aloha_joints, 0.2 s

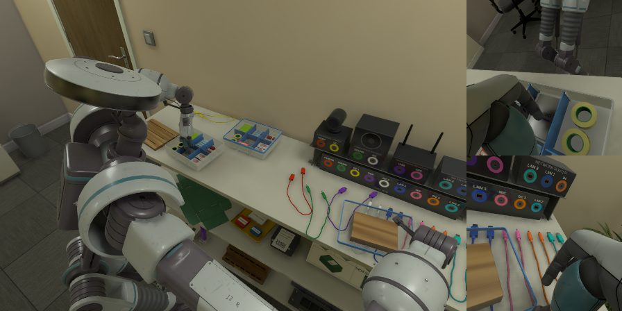R joints 90 66 -67 84 71 -49 27, 834 -508 75, 2 14 -99, 100 -9 1, 19, tips 21 30 153, 23 86 155, 8 54 93. L joints 89 99 -80 127 105 -69 -86, 386 469 51, 8 24 -97, 30 92 25, 56, tips 21 -5 154, 21 -109 155, 9 -54 93. Torso joints 430. Base. Camera 119 -690 943, 31 69 -65, 89 -44 -5
[1.551, 1.727, -1.403, 2.211, 1.839, -1.210, -1.507, 0.47, 0.021, -0.005, 0.154, 0.021, -0.109, 0.155, 0.009, -0.054, 0.093, 1.578, 1.156, -1.162, 1.471, 1.233, -0.862, 0.476, 0.16, 0.021, 0.030, 0.153, 0.023, 0.086, 0.155, 0.008, 0.054, 0.093, 0.430, 0.000, 0.000, 0.000]

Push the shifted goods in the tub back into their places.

[1.568, 1.724, -1.422, 2.215, 1.826, -1.208, -1.498, 0.49, 0.021, -0.005, 0.153, 0.020, -0.115, 0.154, 0.009, -0.055, 0.093, 1.578, 1.155, -1.162, 1.470, 1.233, -0.862, 0.475, 0.16, 0.021, 0.031, 0.153, 0.022, 0.086, 0.154, 0.008, 0.054, 0.093, 0.430, 0.000, 0.000, 0.000]
